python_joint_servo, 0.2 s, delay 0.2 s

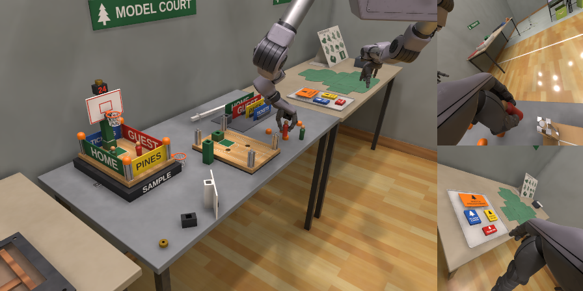R joints 25 -14 54 -20 -43 12, 618 -138 180, 0 0 -100, 100 0 0, 96, tips 15 -12 123, 26 105 124, 5 106 125, -16 106 122, -40 102 103. L joints -39 26 108 65 -64 -92, 129 283 107, -1 -3 -100, -12 99 -3, 17, tips 15 -30 124, 22 -61 126, 5 -62 125, -12 -41 57, -27 -39 53. Torso joints 718. Base. Camera -1214 376 753, 86 13 -49, 15 -99 1
right.servo_j([0.435, -0.240, 0.945, -0.344, -0.759, 0.203])
right.gripper.move(0.096)
right.move_thumb(0.015, -0.012, 0.123)
right.move_index(0.026, 0.105, 0.124)
right.move_middle(0.005, 0.106, 0.125)
right.move_ring(-0.016, 0.106, 0.122)
right.move_little(-0.040, 0.102, 0.103)
left.servo_j([-0.680, 0.461, 1.885, 1.126, -1.112, -1.609])
left.gripper.move(0.017)
left.move_thumb(0.015, -0.030, 0.124)
left.move_index(0.022, -0.061, 0.126)
left.move_middle(0.005, -0.062, 0.125)
left.move_ring(-0.012, -0.041, 0.057)
left.move_little(-0.027, -0.039, 0.053)
torso.move(0.718)
base.move(0.000, 0.000, 0.000)

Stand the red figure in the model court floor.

left.servo_j([-0.522, 0.648, 1.663, 1.402, -1.329, -1.931])
left.gripper.move(0.002)
left.move_thumb(0.017, -0.046, 0.118)
left.move_index(0.021, -0.051, 0.123)
left.move_middle(0.005, -0.054, 0.122)
left.move_ring(-0.011, -0.041, 0.057)
left.move_little(-0.027, -0.039, 0.051)
